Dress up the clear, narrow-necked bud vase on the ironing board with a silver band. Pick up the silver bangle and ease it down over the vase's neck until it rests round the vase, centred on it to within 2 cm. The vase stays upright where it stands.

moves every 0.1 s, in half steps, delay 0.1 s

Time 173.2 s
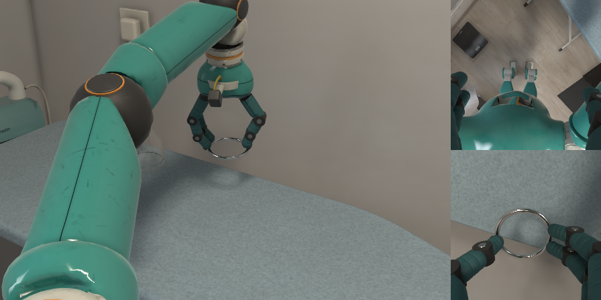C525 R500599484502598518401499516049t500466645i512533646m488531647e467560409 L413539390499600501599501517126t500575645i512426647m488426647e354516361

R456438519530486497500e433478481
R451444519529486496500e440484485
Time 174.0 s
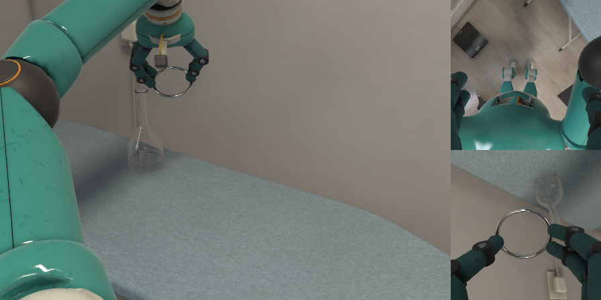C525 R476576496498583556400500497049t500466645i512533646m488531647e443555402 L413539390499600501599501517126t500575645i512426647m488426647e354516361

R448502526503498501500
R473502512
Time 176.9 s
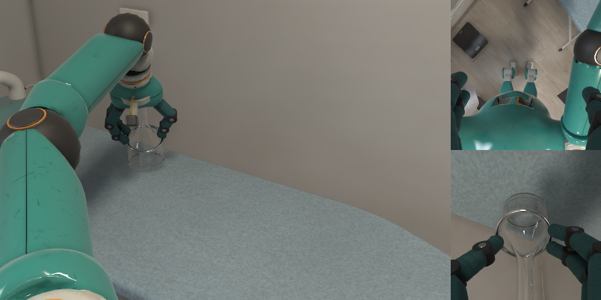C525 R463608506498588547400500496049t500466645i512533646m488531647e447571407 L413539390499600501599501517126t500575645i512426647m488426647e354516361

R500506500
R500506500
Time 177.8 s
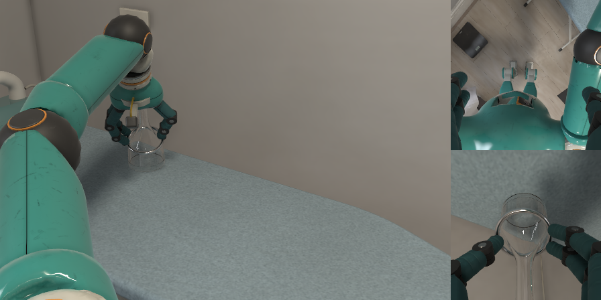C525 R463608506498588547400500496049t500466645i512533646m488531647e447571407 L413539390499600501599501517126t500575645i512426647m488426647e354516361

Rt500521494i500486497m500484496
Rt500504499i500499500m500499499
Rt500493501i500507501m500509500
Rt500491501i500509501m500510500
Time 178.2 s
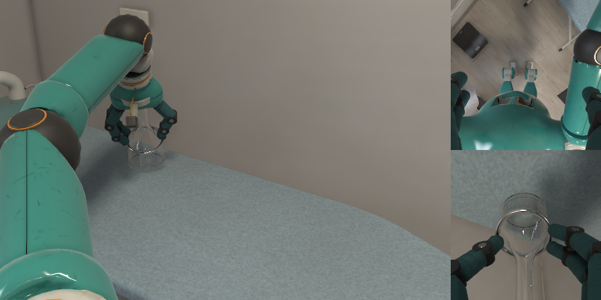C525 R463608506498588547400500496049t500466645i512533646m488532647e447571407 L413539390499600501599501517126t500575645i512426647m488426647e354516361

Ri500508500m500510500
Rt500496500m500504500
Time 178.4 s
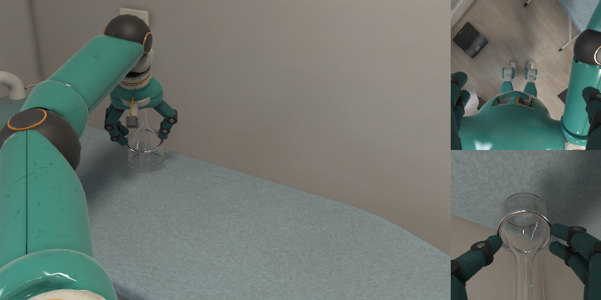C525 R463608506498588547400500496059t500461646i512538647m488537647e447571407 L413539390499600501599501517126t500575645i512426647m488426647e354516361

Ri500501500
R502496499t500495500i500505500m500505500
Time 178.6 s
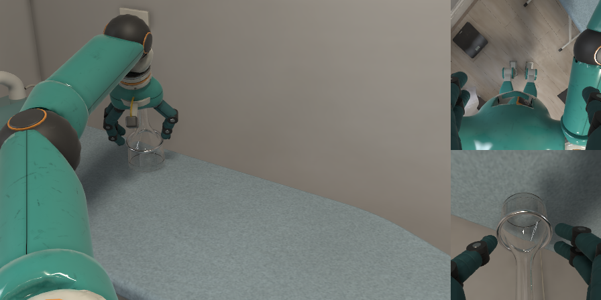C525 R463608506498588547400500496066t500458646i512541647m488541647e447571407 L413539390499600501599501517126t500575645i512426647m488426647e354516361

R501480497t500490500i500510500m500510500
R502458495
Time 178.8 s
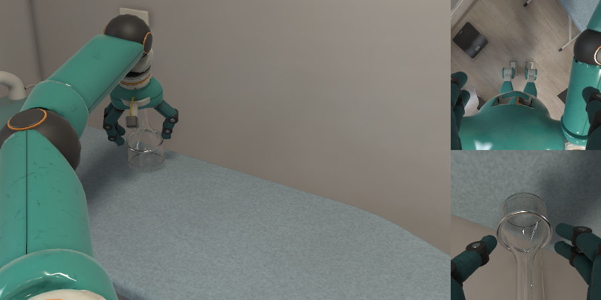C525 R463608506498588547400500496068t500457646i512542647m488542647e447571407 L413539390499600501599501517126t500575645i512426647m488426647e354516361

R501438488
R500426479m500503500
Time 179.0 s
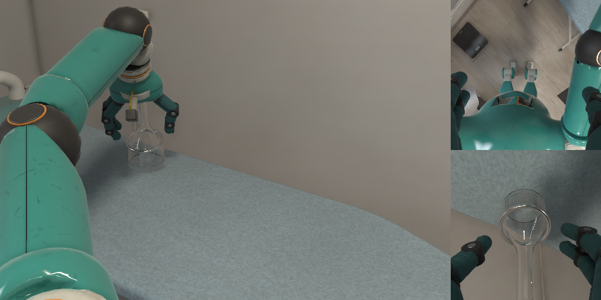C525 R463604505498588547400500496082t500450646i512549647m488549647e448568407 L413539390499600500599501517126t500575645i512426647m488426647e354516361

R501424472
R502426465
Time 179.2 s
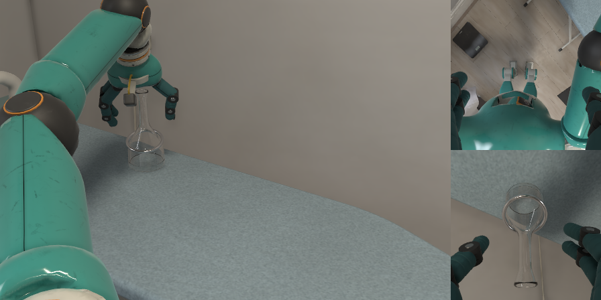C525 R463596503498588547400500496086t500448646i512551647m488551647e447564406 L413539390499600501599501517126t500575645i512426647m488426647e354516361

R502430461
R501434459
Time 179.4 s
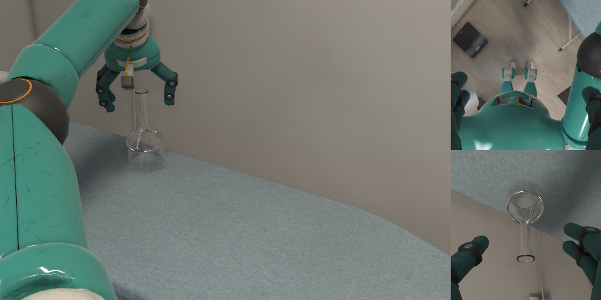C525 R463588500498588547400500496086t500448646i512551647m488551647e445560404 L413539390499600500599501517126t500575645i512426647m488426647e354516361

R502442461
R502454465
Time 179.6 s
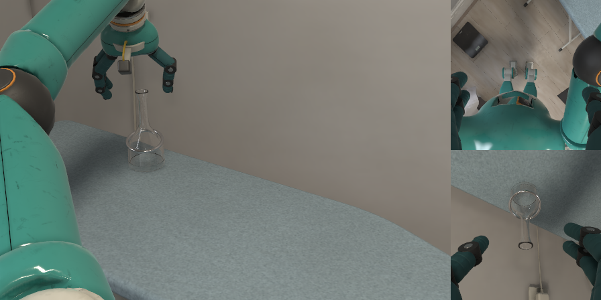C525 R463580495498588547400500496086t500448646i512551647m488551647e442556402 L413539390499600500599501517126t500575645i512426647m488426647e354516361

R501476481
hold
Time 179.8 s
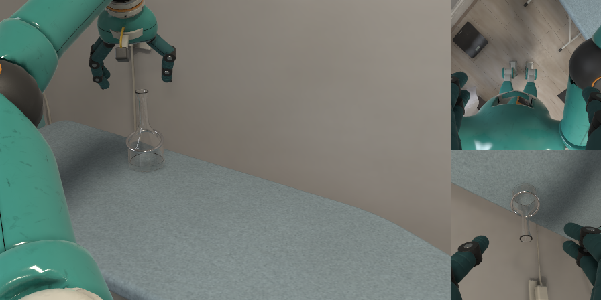C525 R463575491498588547400500496086t500448646i512551647m488551647e440554400 L413539390499600500599501517126t500575645i512426647m488426647e354516361

hold
hold
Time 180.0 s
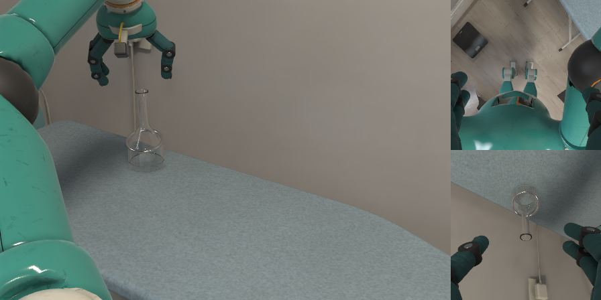C525 R463574491498588547400500496086t500448646i512551647m488551647e440553400 L413539390499600501599501517126t500575645i512426647m488426647e354516361

hold
hold
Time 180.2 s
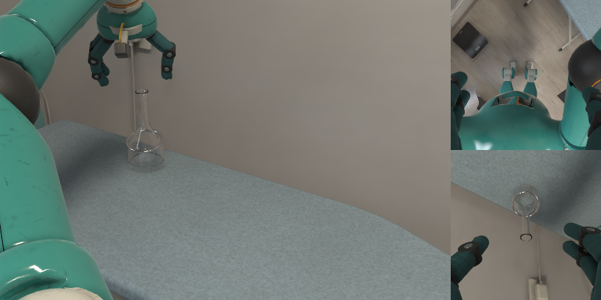C525 R463574491498588547400500496086t500448646i512551647m488551647e440553400 L413539390499600500599501517126t500575645i512426647m488426647e354516361

R500500500
hold
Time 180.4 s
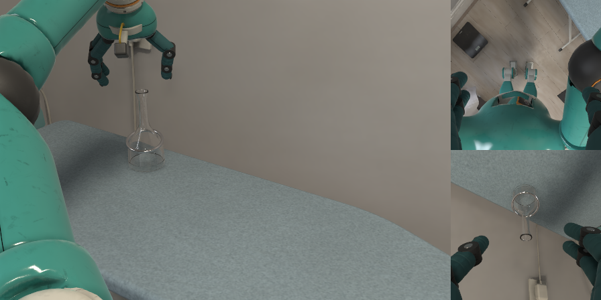C525 R463574491498588547400500496086t500448646i512551647m488551647e440553400 L413539390499600501599501517126t500575645i512426647m488426647e354516361

hold
hold
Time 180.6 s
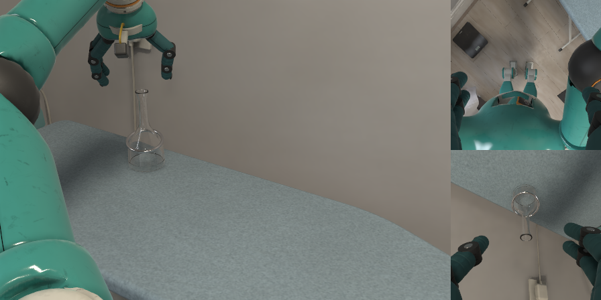C525 R463574491498588547400500496086t500448646i512551647m488551647e440553400 L413539390499600501599501517126t500575645i512426647m488426647e354516361

hold
hold
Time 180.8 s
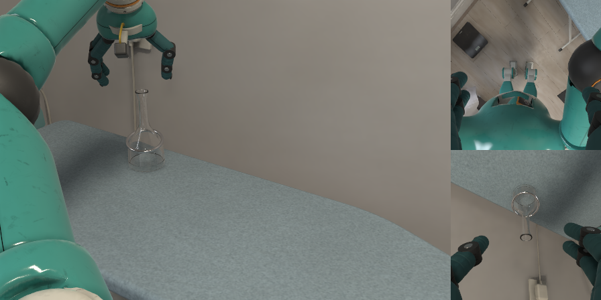C525 R463574491498588547400500496086t500448646i512551647m488551647e440553400 L413539390499600501599501517126t500575645i512426647m488426647e354516361

done
